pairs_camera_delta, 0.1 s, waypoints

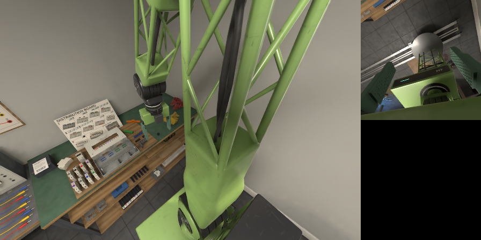R -104 54 614, 0 74 68, 84 -37 40, 104. Base. Head -39 43. Camera 957, 0 -73 -68

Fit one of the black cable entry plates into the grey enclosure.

position x=+0 y=+12 z=+11 | base forward=+0 left=+0 turn_left=+0.0
